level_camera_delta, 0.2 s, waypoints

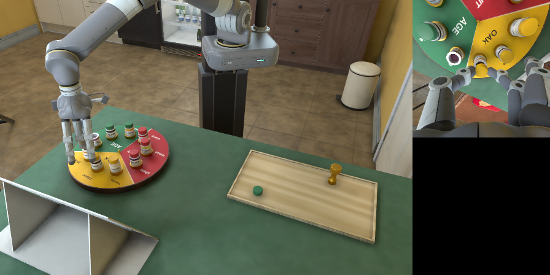R -403 664 866, 1 100 -5, 20 -5 -98, 21, tips 0 -23 174, 30 99 175, 0 22 177, -30 100 175. Base. Camera 769, 0 60 80, 100 1 0

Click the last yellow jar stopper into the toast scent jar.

R500501500500500500486t500538479i500500500m500444462r500500500 B500500500
